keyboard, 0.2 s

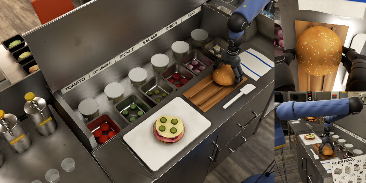R 427 1234 1112, 1 100 0, 65 -1 -76, 134, tips 0 -85 176, 15 71 178, -15 72 178. Base. Camera 1369, -5 77 64, 100 7 0

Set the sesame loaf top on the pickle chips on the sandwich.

> r6 x16
